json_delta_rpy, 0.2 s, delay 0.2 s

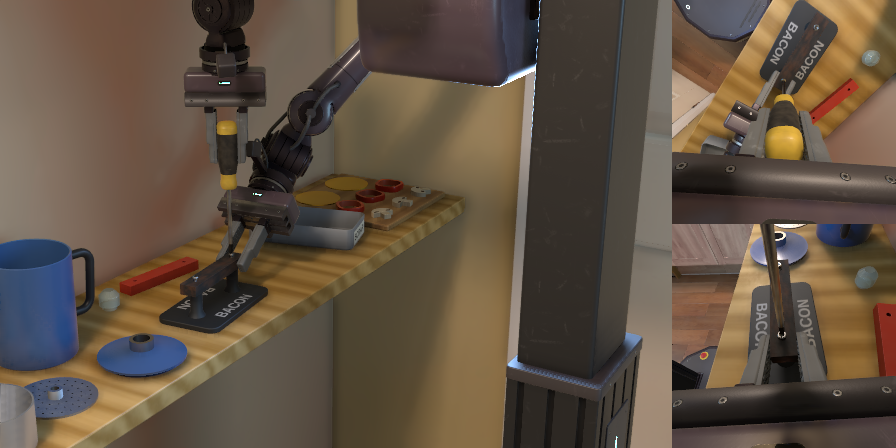R 432 -59 903, -9 83 -56, 99 11 0, 25. L 433 -53 1066, 0 0 -100, 84 54 0, 28. Base. Camera -477 1168 1500, 48 -81 -33, -86 -52 1

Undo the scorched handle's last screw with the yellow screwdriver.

{"right": {"position": {"x": -0.3, "y": 0.0, "z": 0.1}, "grip": 0.00}, "left": {"position": {"x": -1.5, "y": -0.3, "z": 0.0}, "rotation": {"roll": 0.1, "pitch": -0.2, "yaw": -24.1}, "grip": 0.00}}
